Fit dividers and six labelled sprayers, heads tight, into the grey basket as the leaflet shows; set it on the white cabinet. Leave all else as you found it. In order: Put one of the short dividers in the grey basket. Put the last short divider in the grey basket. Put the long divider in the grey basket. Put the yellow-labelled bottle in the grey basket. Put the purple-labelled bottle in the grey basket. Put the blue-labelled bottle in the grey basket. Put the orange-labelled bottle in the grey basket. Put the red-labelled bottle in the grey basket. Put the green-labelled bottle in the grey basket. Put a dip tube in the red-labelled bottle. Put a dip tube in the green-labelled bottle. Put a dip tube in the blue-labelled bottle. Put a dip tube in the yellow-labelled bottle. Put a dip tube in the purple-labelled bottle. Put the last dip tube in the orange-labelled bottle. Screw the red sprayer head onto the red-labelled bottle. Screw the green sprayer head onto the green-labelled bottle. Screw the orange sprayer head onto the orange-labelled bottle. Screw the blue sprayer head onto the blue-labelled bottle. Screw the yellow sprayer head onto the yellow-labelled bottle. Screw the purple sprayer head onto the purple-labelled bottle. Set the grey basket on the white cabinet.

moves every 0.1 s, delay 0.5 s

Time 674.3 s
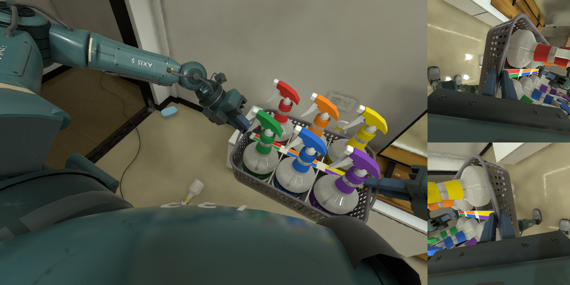C552 R595608307454570554561569462012e632554204 L530607347569570485561431462012e425540338 E532552

B570502499
B567502499
B564502499
B561502499
B557501499
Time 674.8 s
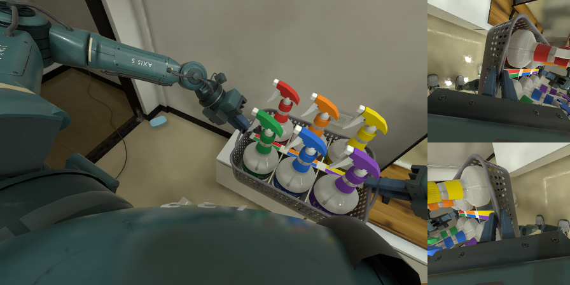C552 R595608307454570554561569462012e634554207 L530608347569570485561431462012e427540342 E532552

B553501500
B547502500
B541502499
B535501499
B529501500
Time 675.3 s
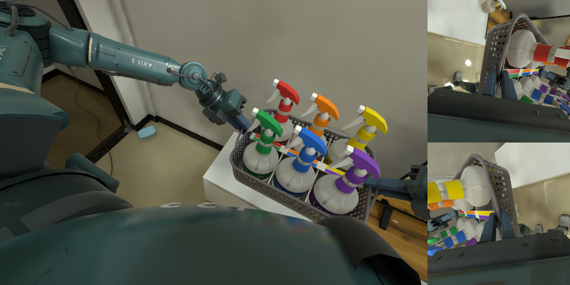C552 R595608307454570554561569462012e634554206 L530608347569570484561431462012e426540341 E532552

B522501500
B515500500
B508500500
hold
hold
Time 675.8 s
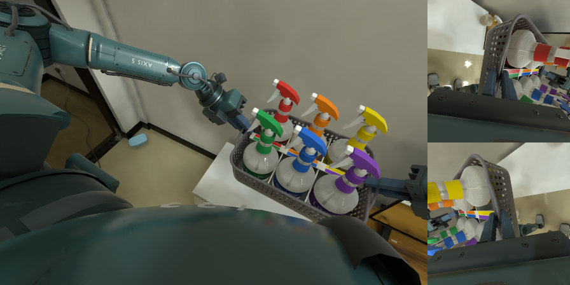C552 R595608307454570554561569462012e632554204 L530608347569570484561431462012e425540338 E532552

hold
hold
hold
R500500500500500500500 L499500500501500500500
R500502499 L499502500
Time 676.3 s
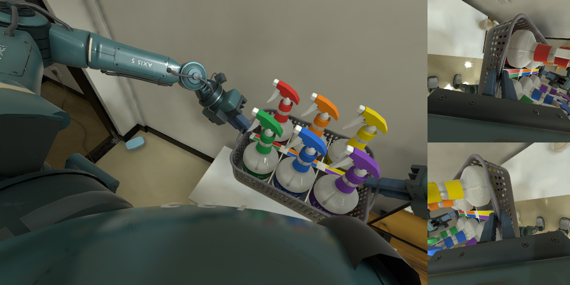C552 R595608307454570554561569462012e632554204 L530608347569571485562431462012e424540338 E532552

R500505499e500506500 L500505500e500506500
R500509499499500499500e500510500 L500509500e500510500
R500512500e500513500 L499512500e500513500
R500515500e500514501 L499514500e501514500
R500519499e500516501 L500518500e502515501
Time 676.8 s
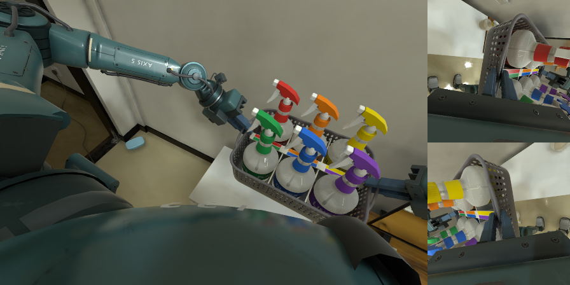C552 R595609307454570555561570462012e632554204 L530608347569570485561431461012e425540338 E532552

R500520499e500517500 L500520500e502517501
R500519500e500516501 L500518500e501517501
R500515500e501515501 L500515500e501514501
R500517500e501517500 L500517500e501516501
R500520500e500520500 L500520500e501520501
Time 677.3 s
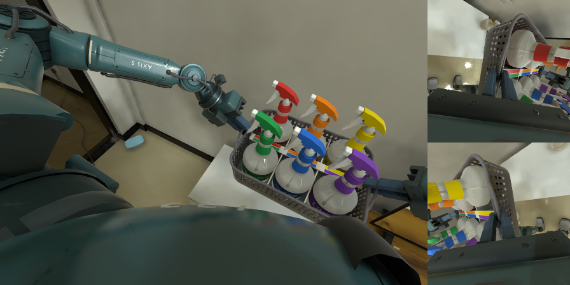C552 R595610307454570554561570462012e632556204 L530609347570570485561431461012e425542338 E532552

R500519500e500518500 L500518500e501518500
R500515500e501515500 L500515500e501515501
R500518499e501517500 L500518500e501517501
R500521500e500520500 L500521500e501520501
R500518500e500518500 L500518500e501518500
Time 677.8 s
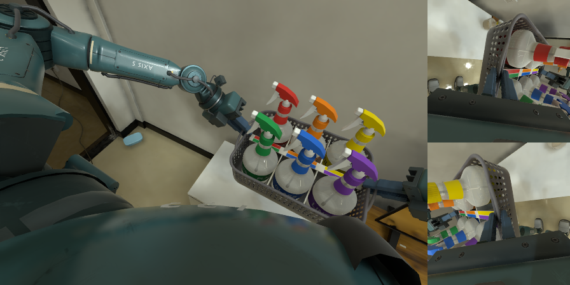C552 R595610307454570554561570462012e632556204 L530609347570570485561431461012e425542338 E532552

R500516500e501516500 L500515500e501515500
R500518500e501518500 L499518500e501517501
R500521500e500521500 L500521500e501520500
R500518500e500518500 L500519500e501518500
R500516500e501515500 L500516500e501515501
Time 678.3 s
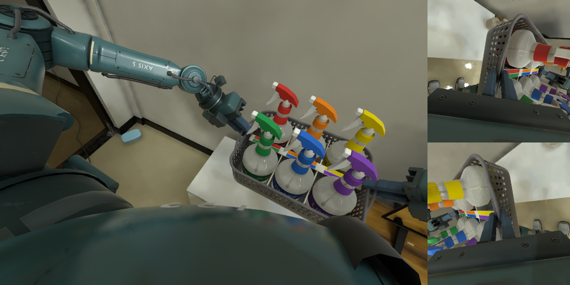C552 R595611307454570554561570462012e632556204 L530610347570570485561431461012e425542338 E532552

R500518500e501518500 L500518500e501518501
R500522500e500521500 L500521500e501521500
R500519499e500519500 L500519500e501518500
R500518500e500517500 L500518500e501517501
R500517500e501516501 L500517500e501516501
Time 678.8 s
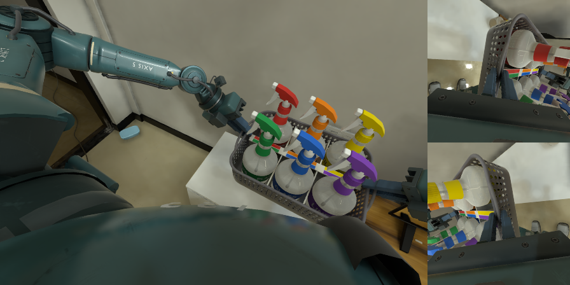C552 R595610307454570554561570462012e632555204 L530610347570570485561431461012e425541338 E532552

R500518500e501518501 L499518500e500517500
R500520500e500520500 L500520500e500520501
R500519500e500519500 L500518500e501518500
R500518500e500517500 L500518501e501516501
R500516500e501516500 L500516500e501516501
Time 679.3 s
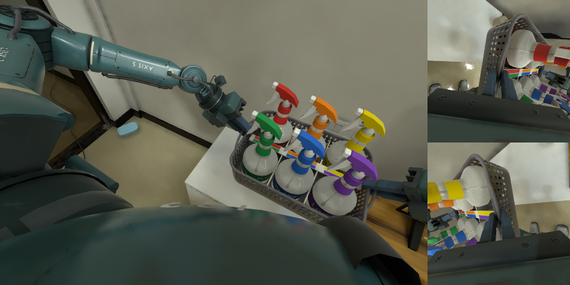C552 R595611307454570554561570462012e632556204 L530610347570570485561431461012e425542338 E532552

R500519500e501518500 L500519500e501518500
R500519500e500519500 L500519500e500519500
R500517500e500517500 L500517500e501516500
R500516500e500515500 L499516500e501514501
R500516499e501515500 L499516500e501514501
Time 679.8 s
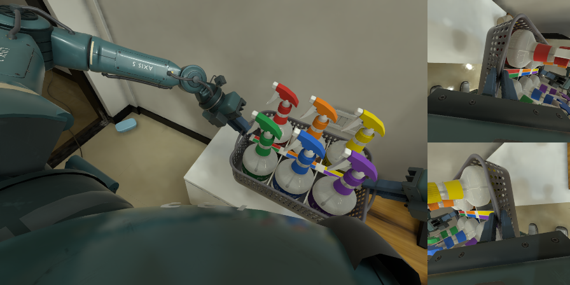C552 R595610307454570554561570462012e632556204 L530610347570570485561431461012e425542338 E532552

R500518500e501517500 L500518500e501517501
R500519500e500520500 L500519500e501520500
R500519500e500518500 L500518500e501518500
R500516500e501515500 L500516501e501515501
R500518500e501518500 L500518500e501517501
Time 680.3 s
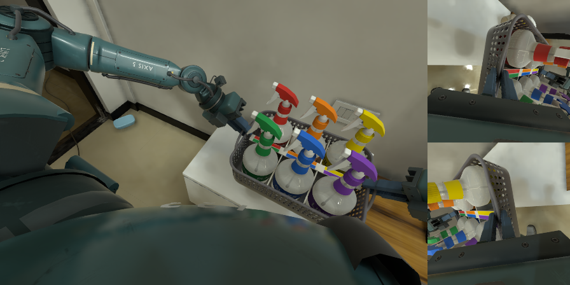C552 R595611307454570554561570462012e632556204 L530610347570570485561431461012e425542338 E532552

R500521500e500521500 L500521500e501521500
R500519500e500519500 L500518500e501518500
R500517500e500517500 L500517500e501516501
R500517500e501516500 L500517500e501516501
R500519500e501519500 L500520500e501518501
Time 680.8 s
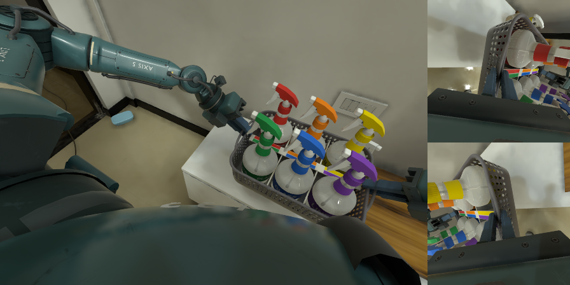C552 R595610307454570554561570462012e632556204 L530609347570570485561431461012e425542338 E532552

R500520500e500521500 L500520500e501520500
R500518499e500518500 L500518500e501518500
R500515500e501515500 L500515501e501515500
R500512500e501515500 L500512500e500514500
R500509500e501512500 L499508500e499510500
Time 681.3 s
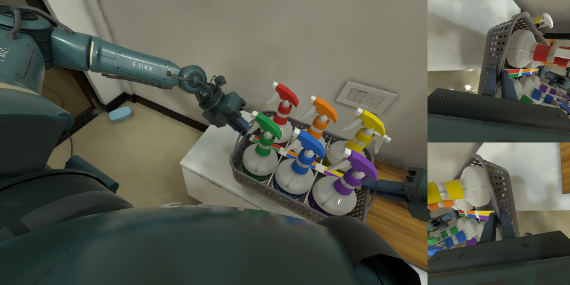C552 R595610307454570554561570462012e632555204 L530609347570570485561431461012e425541338 E532552

R500505500 L499504500
L500502500
hold
hold
hold
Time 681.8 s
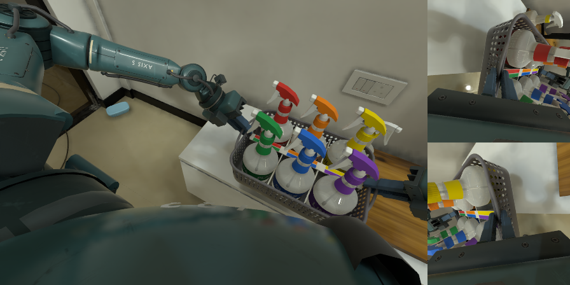C552 R595608307454570554561570462012e632554204 L530607347570570485561431461012e424540338 E532552

R493502512 L492503511
R486505524 L484505523
R481506533499499499500 L479507531500499501500
R480507536 L477507534
R478507537500499499500 L476508537
